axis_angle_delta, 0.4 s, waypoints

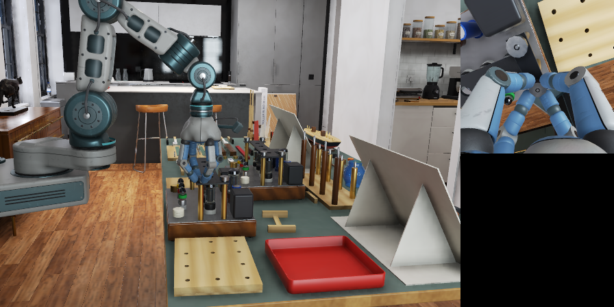R 408 -247 177, 0 0 -100, -100 0 0, 17, tips 0 -17 157, 18 0 157, 0 18 157, -17 0 157. Base. Camera -113 -1197 470, 53 82 -21, 84 -54 2

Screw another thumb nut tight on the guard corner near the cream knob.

position: 0.0 0.0 0.1; rotation: 0.43 -0.33 -0.84 0.3; gripper: 0.4; thumb: 0.0 0.1 -0.1; index: -0.3 0.0 -0.1; middle: 0.0 -0.3 -0.1; ring: 0.2 0.0 -0.1
base: 0.0 0.0 0.0
